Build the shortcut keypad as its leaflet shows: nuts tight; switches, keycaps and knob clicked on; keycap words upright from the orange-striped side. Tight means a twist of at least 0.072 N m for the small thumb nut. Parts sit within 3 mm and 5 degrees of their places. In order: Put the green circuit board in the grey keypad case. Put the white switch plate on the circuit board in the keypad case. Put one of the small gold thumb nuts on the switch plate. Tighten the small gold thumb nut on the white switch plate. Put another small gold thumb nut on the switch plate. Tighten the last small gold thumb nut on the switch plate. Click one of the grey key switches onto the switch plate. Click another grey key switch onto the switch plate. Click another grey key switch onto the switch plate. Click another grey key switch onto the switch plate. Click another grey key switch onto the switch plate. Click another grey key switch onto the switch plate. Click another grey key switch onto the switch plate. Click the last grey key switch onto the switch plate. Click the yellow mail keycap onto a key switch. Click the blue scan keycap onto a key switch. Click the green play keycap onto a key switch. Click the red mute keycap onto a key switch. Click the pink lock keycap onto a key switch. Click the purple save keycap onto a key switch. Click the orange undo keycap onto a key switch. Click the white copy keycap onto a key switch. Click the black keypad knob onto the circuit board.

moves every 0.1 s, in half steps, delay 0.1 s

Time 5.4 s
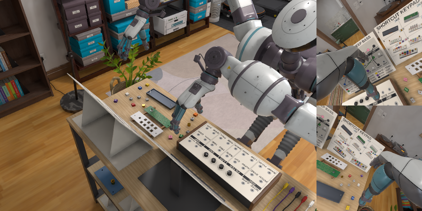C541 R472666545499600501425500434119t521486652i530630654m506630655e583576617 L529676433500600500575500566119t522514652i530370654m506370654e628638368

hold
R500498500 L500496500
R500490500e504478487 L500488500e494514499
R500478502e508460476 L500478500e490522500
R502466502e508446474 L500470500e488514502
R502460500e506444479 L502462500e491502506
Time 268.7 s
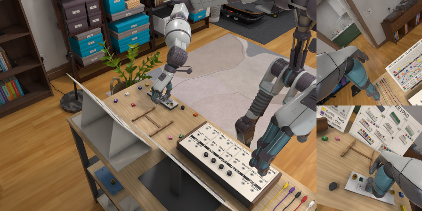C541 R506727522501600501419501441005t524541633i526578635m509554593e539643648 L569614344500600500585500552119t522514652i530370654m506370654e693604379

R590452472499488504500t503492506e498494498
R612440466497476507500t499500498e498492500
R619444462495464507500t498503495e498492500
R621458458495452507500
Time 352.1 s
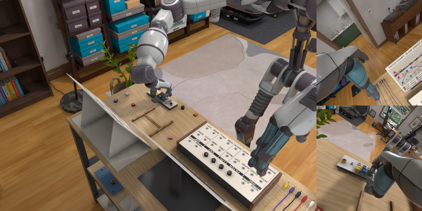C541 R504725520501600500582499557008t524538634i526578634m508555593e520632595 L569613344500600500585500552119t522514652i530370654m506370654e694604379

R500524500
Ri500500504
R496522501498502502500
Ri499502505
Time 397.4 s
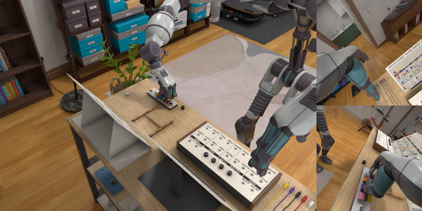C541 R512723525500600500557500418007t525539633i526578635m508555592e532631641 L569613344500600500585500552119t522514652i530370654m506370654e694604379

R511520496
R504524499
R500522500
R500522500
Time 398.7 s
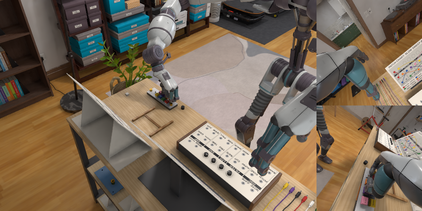C541 R514726524499600501557501418007t524540631i526579635m508555592e532633640 L569613344500600500585500552119t522514652i530370654m506370654e694604379

R407458527t499496504
R386462533500502498500t500500499
R378480536t501502497
R376498536500502500500e485500464
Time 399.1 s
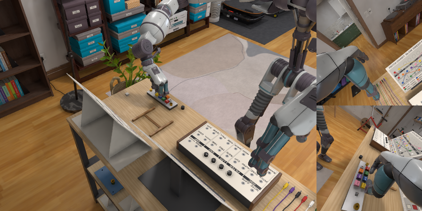C541 R495719530500600500556500417011t524536636i526579635m508555592e530631638 L569613344500600500585500552119t522514652i530370654m506370654e693604379

R373504537500504502500e482502456
R374514535e480508445
R380524536e478518433
R394530531502502502500e479520427
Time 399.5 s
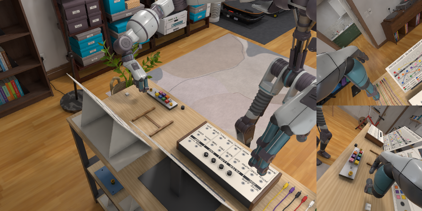C541 R470720537501600499555499416009t524538634i526579635m508555592e526633627 L569613344500600500585500552119t522514652i530370654m506370654e694604379

R409532526
R438528517
R461522511
R483512505
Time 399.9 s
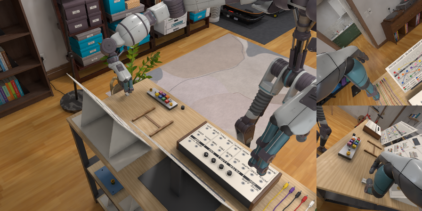C541 R454725542501600499554498416009t524538634i526579635m508555592e524636617 L569613344500600500585500552119t522514652i530370654m506370654e694604379

hold
R500502500
hold
hold
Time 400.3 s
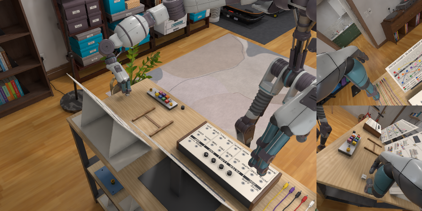C541 R452726543500600500554500416009t524538634i526579635m508555592e524636614 L569613344500600500585500552119t522514652i530370654m506370654e694604379

hold
hold
R509510503
R517522503
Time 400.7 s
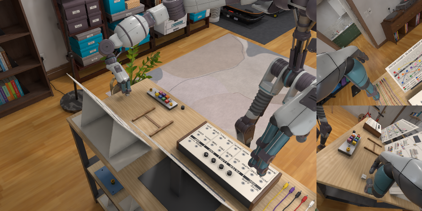C541 R452726543500600500554500416009t524538634i526579635m508555592e524636614 L569613344500600500585500552119t522514652i530370654m506370654e694604379

R519530503
R513528502
R506522499
R504518499
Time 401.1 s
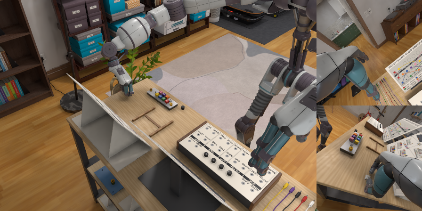C541 R455731543500600500554500416009t524538634i526579635m508555592e525639616 L569613344500600500585500552119t522514652i530370654m506370654e694604379

hold
hold
hold
hold
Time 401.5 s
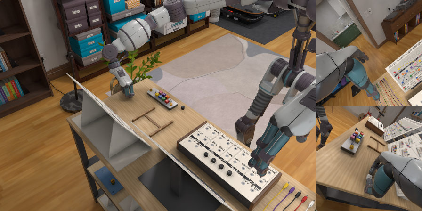C541 R455733543500600500554500416009t524538634i526579635m508555592e525640616 L569613344500600500585500552119t522514652i530370654m506370654e694604379

Ri500499500
Rt500504499i501495500
hold
Rt500504500i501495500
Rt500503500i500495500
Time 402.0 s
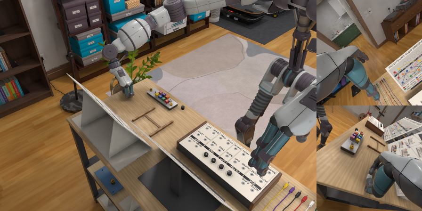C541 R455733543500600500554500416004t524541633i527575635m508555592e525640616 L569613344500600500585500552119t522514652i530370654m506370654e694604379

Rt500498500i499500500
Rt500501499i500498499m500500499
Rt500504497i501496497m501500496
Rt500506497i501494497
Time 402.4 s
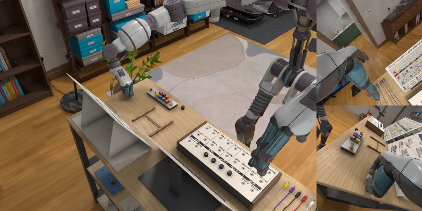C541 R455733543500600500554500416004t524540633i527574635m508555592e525640616 L569613344500600500585500552119t522514652i530370654m506370654e694604379

R500492500m500500496
R502482500t501507498i501493497m500500496
R506474499m500500496
R510472498m500500496e497480517
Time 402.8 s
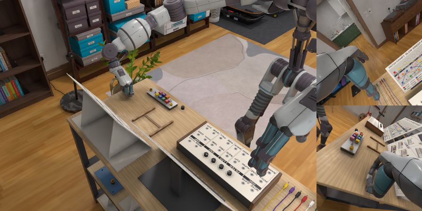C541 R456731543500600500554500416003t524541633i527573635m509555586e525638618 L569613344500600500585500552119t522514652i530370654m506370654e694604379

R508482497m500500496
hold
Rm500500496
hold
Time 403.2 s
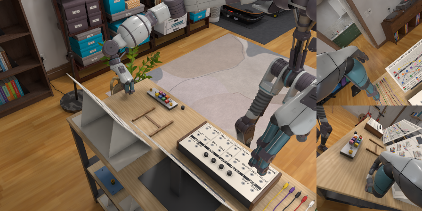C541 R457728543500600500554500416003t524541633i527573635m509555582e525637619 L569613344500600500585500552119t522514652i530370654m506370654e694604379

R502496500
R516488497t501507497m500501498
R531476490500494500500
R556460482500472500500
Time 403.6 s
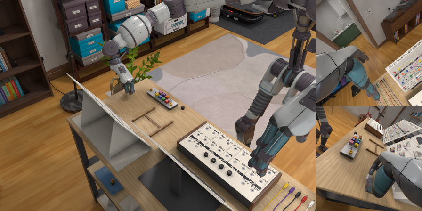C541 R458727542500600500554500416003t524541633i527573635m509555579e525636620 L569613344500600500585500552119t522514652i530370654m506370654e694604379

R577448476500446500500
R585452473500430498500e490476488
R583464473502424498500e485480472
R579476474502422498500e485488462
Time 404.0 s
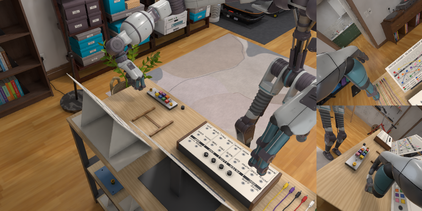C541 R472718538499600499577500436004t524541633i527573635m509556578e525632623 L569613344500600500585500552119t522514652i530370654m506370654e694604379

R577484474502422498500e488492457
R577490476502422498500e488494455
R579496476504422497500e490498455
R581502475504422497500e490500455
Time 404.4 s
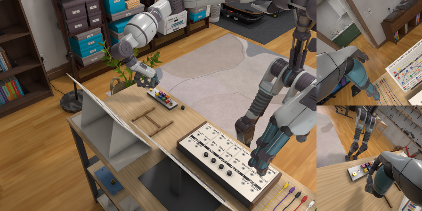C541 R487714533499600499599501486004t524541633i527573635m509556578e523629616 L569613344500600500585500552119t522514652i530370654m506370654e694604379

R584504471502422500500e490500455
R590512470502426500500e492504457
R592522469502434500500e494510456
R577528474502456498500
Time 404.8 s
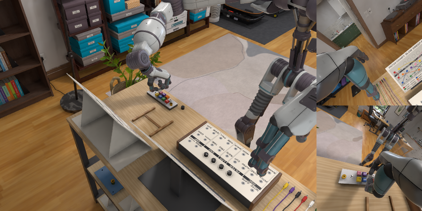C541 R507716526500600499590501544004t524541633i527573635m509556578e521630607 L569613344500600500585500552119t522514652i530370654m506370654e693604379

R556532482502478498500
R529532493
R512524498
R502512500
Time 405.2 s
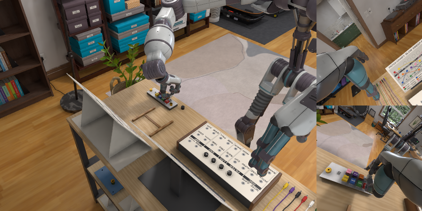C541 R517722523500600500582500557004t524541633i527573635m509556578e521633604 L569613344500600500585500552119t522514652i530370654m506370654e693604379

hold
hold
hold
hold
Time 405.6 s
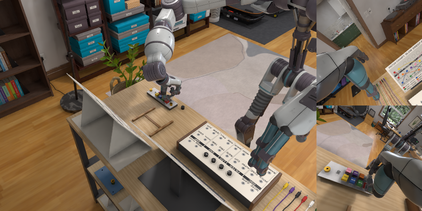C541 R517723523501600500582499557004t524541633i527573635m509556578e521634604 L569613344500600500585500552119t522514652i530370654m506370654e693604379

hold
R502508502494498509500
R502516502489496516500
R502516502490498514500
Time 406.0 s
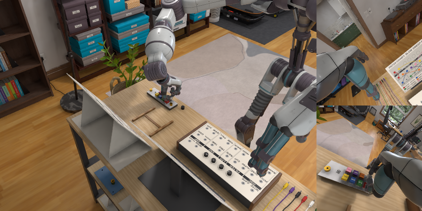C541 R517725523495600497581506558004t524541633i527573635m509556578e521634606 L569613344500600500585500552119t522514652i530370654m506370654e693604379

R500512502
R500506500
hold
hold
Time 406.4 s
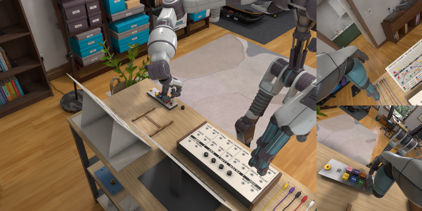C541 R517726523492600495581509558004t524541633i527573635m509556578e522634607 L569613344500600500585500552119t522514652i530370654m506370654e694604379

R500502500
Rt501505498i501495498
Rt500502499i500498499
Rt500499500i500501500
hold
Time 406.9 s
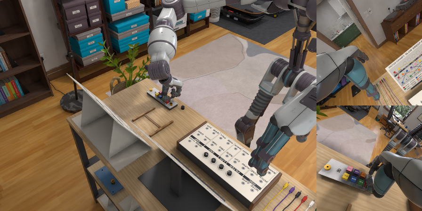C541 R517726523492600495581509558004t524541633i527574636m509556578e522634607 L569613344500600500585500552119t522514652i530370654m506370654e693604379

Rt500498500i500502500
hold
Rt500496501i500503500
hold
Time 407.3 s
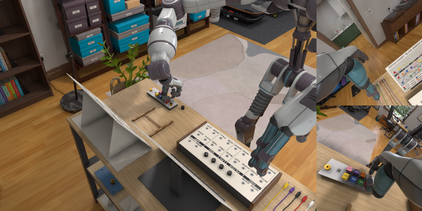C541 R517726523493600495581509558006t524540633i527576636m509556578e522634607 L569613344500600500585500552119t522514652i530370654m506370654e693604379

Rt500496501
hold
R500500498t500496501
R499490496502500498500
R499482492505500493500
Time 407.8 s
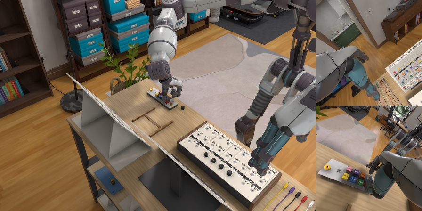C541 R517726523492600495581509558009t524537633i527577636m509556578e522634608 L569613344500600500585500552119t522514652i530370654m506370654e693604379

R498480488508500488500t500501500m500499504
R501486486510502488500t500503500m500499507
R500492488507502493500m500501508e495496474
Rm500500508
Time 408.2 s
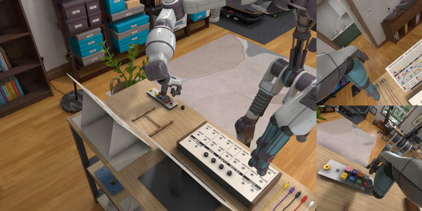C541 R517722521499600499582501557010t524536634i527577636m509555582e521634603 L569613344500600500585500552119t522514652i530370654m506370654e693604379

Rt500501500m500500507
Rm500499505
Rm500499504
hold
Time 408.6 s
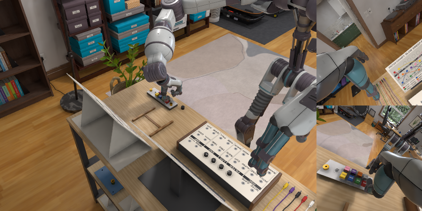C541 R517722521500600500582500557008t524538634i527577636m509555591e521633601 L569613344500600500585500552119t522514652i530370654m506370654e693604379

R502500502
R505502507
R509502517
R512502522
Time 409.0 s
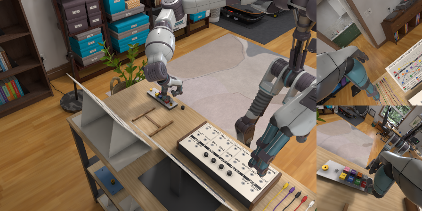C541 R518722522500600500582500557007t524538634i527577636m509554593e521633602 L569613344500600500585500552119t522514652i530370654m506370654e693604379

R514504524
R511512516
R506520509
R500522502
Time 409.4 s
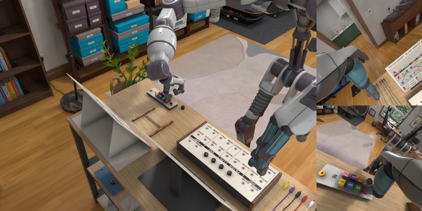C541 R521724526500600500582500557007t524538634i527577636m509554593e522634606 L569613344500600500585500552119t522514652i530370654m506370654e693604379

R500520500
R500522502500502498500
R500524502
R503524504
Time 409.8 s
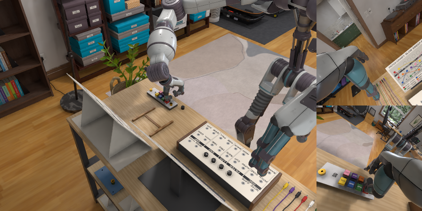C541 R520726525500600499583501556006t524540631i527577636m509554593e522635606 L569613344500600500585500552119t522514652i530370654m506370654e693604379

hold
hold
Rt500498505
R503518504t499495506i499503500
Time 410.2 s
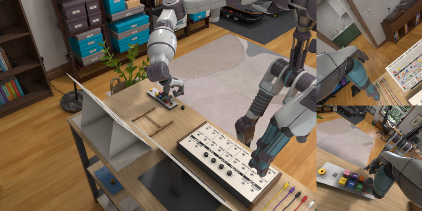C541 R520726525499600499583501556006t524540630i527577636m509554593e522635607 L569614344500600500585500552119t522514652i530370654m506370654e693604379

R504504501
R511490492t499494507e496492491
R529478466e495490472
R546474439t499495504e496496452
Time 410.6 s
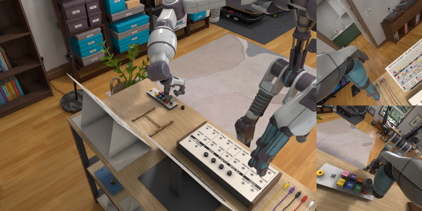C541 R523724523500600500583500556012t524535636i526580636m509554593e521634605 L569613344500600500585500552119t522514652i530370654m506370654e693604379

R552488430502500500500t500500499e498508443
R548512439t500502497e500518445
R535524457t501503496
R520520474
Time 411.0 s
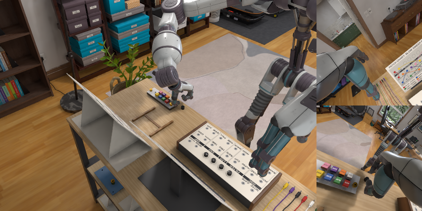C541 R532724512500600501583499556013t524534635i526580636m509554593e521636596 L569613343500600500585500552119t522514652i530370654m506370654e694604379

R508512490
hold
hold
R500500500
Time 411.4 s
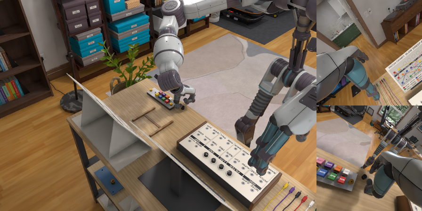C541 R533726510500600500583500556011t524536633i526580636m509554593e522638593 L569613344500600500585500552119t522514652i530370654m506370654e693604379

hold
R500500500500502500500
hold
hold
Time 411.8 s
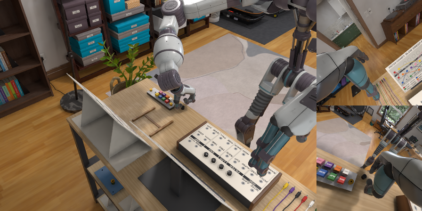C541 R533726509500600500583500555011t524536633i526580636m509554593e522638593 L569613344500600500585500552119t522514652i530370654m506370654e694604379

R500502500
hold
R499506504
R498516513
R497524519
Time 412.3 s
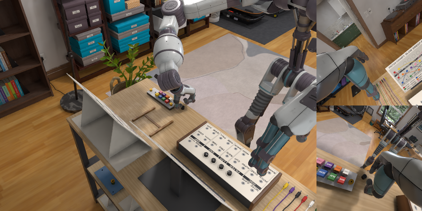C541 R533726510500600500583500555011t524536633i526580636m509554593e522639594 L569613344500600500585500552119t522514652i530370654m506370654e694604379

R497528517500502500500
R497526509
R501522504
R500514500
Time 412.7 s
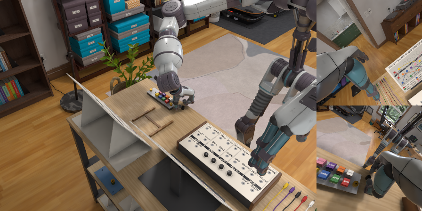C541 R532731513500600501584500555011t524536633i526580636m509554593e522640595 L569613344500600500585500552119t522514652i530370654m506370654e693604379

hold
hold
hold
Rt500502500i501496500
Rt500503500i501495500
